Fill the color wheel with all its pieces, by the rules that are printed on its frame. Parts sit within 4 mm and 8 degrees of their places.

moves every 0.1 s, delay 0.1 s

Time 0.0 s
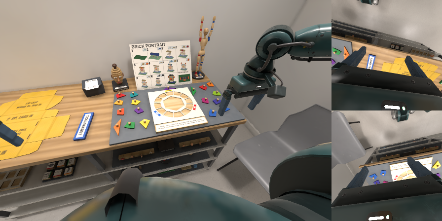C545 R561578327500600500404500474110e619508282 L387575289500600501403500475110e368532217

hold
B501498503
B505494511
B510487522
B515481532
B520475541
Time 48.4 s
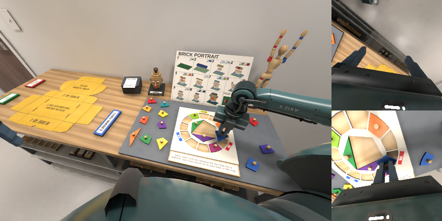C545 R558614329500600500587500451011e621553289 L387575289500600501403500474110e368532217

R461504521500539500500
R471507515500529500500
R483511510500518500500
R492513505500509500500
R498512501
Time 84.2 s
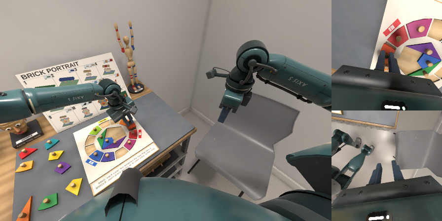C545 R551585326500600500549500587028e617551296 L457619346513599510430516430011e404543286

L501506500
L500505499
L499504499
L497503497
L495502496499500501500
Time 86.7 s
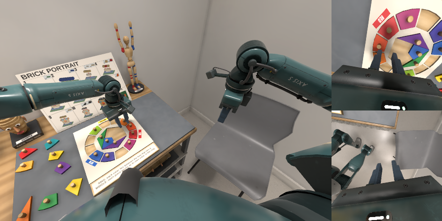C545 R551585326500600500549500587028e617551296 L448617343500600501429501430028e406541287

L433500484499501500500
L431500483e463495467
L430501482e466494466
L430500483
L430500483
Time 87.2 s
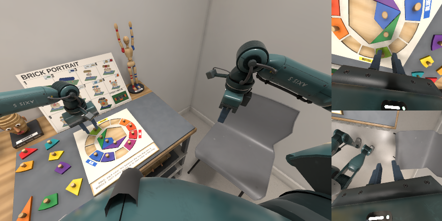C545 R551585326500600500549500587028e617551296 L412617334500600500428501430028e386539270

L431500484
L432501483
L437501485
L446502487
L462503490
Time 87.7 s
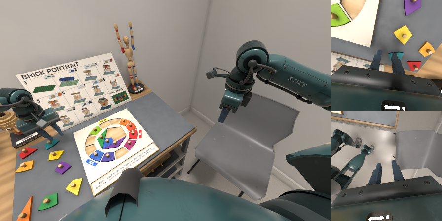C545 R552585326500600500549500587028e617551296 L377618325500600500428501430028e376540254

L478504494
L490504498
hold
hold
L501501500
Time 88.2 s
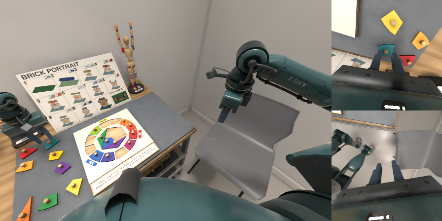C545 R552585326500600500549500587028e617551296 L368619323500600500428500430028e374541251

hold
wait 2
L500505501
L500510501
L500514501
L500513501500501500489
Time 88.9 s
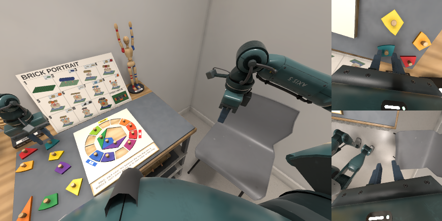C545 R551585326500600500549500587028e617551296 L368621323500600500428500430028e375542252

L500511500
L500506500500500500500
L500503500
hold
hold
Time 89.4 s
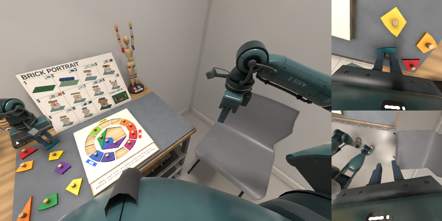C545 R551585326500600500549500587028e617551296 L368626323500600500428500431017e375545253

L500500500500500500483
hold
hold
hold
hold
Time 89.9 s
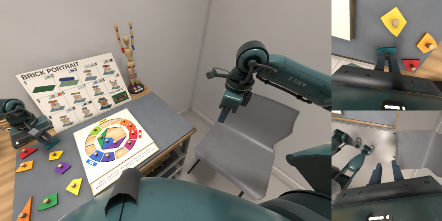C545 R551585326500600500549500587028e617551296 L368626323500600500428500431011e375545253

hold
L501493500500497500500e499494499
L502487499500493500500e498491497
L507481499500483500500e497490494
L511480498500473500500e497488496
L516485497500463500500
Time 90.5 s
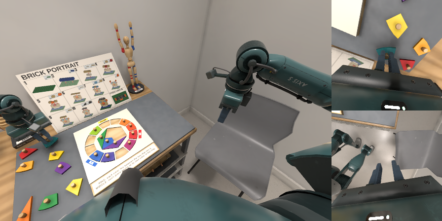C545 R551585326500600500549500587028e617551296 L370621323500600500441500419011e375542252

L518492497500455500500
L519498497499451500500
L520500497499450501500
L521500497500450501500
L520500496500450501500
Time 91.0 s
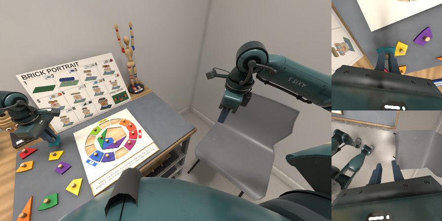C545 R552586326500600500549500587028e617551296 L380618322500600499520500402011e374539251

Re500501500 L519500496500450501500e501495501
L520500496499450502500
L520500497499450502500
L520500496500450503500
L520500496500450504500
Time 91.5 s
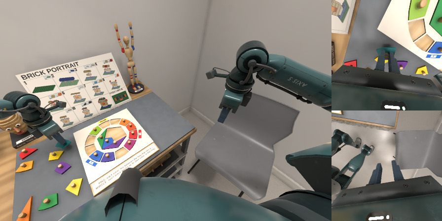C545 R551585326500600500549500587028e617551296 L391618320498600498590501456011e374537252

L520499496500450504500
L519500496500450504500e505494509
L519500496500450505500e505494509
L519499496501450505500
L519500496502450506500
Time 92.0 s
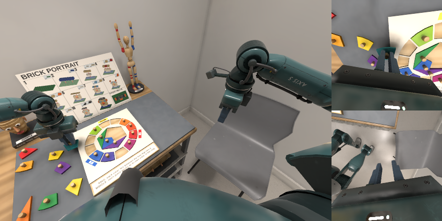C545 R551585326500600500549500587028e617551296 L401617318494600495590508543011e376535256

L520500496502450506500
L520500496502450506500
L519500496503451506500e507497511
L519500496503451506500e508496512
L518500497504454506500
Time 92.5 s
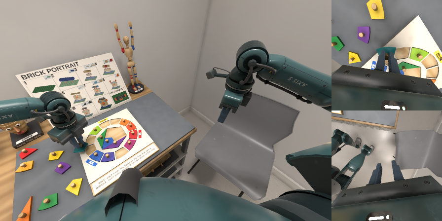C545 R551585326500600500549500587028e617551296 L412617316490599492521510597011e379535261

L516500497503459506500
L512501498502470504500
L507502499502481503500
L503504499501491502500
L501505499
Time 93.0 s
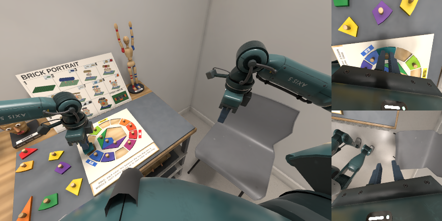C545 R551585326500600500549500587028e617551296 L418618315487599490465505594011e382535265

L500504500500499500500
hold
hold
L500500500
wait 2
L498500500
L497501501501500500500
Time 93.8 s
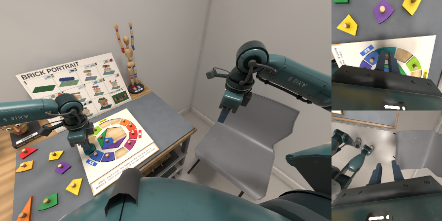C545 R551585326500600500549500587028e617551296 L418619314487599489464505593011e383536266

L498503501
L499505500
L500505500
L501504501
L504503503
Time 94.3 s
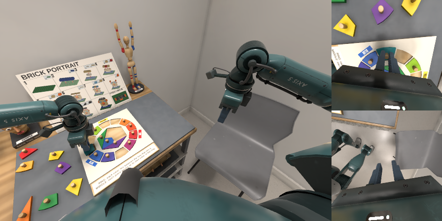C545 R551585326500600500549500587028e617551296 L417621315487599490464504593011e382537265

L505502504501500498500
L503501502504500496500
L501502501506500493500
L500502500507500492500
L500503500506500492500
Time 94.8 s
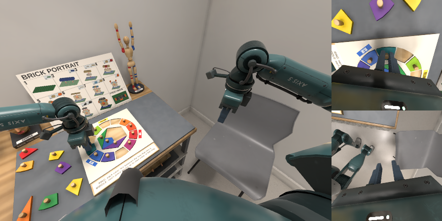C545 R552585326500600500549500587028e617551296 L418622316494600496464502593011e381538264

L500502500
L500501500501500498500
hold
hold
L501500500500500500510
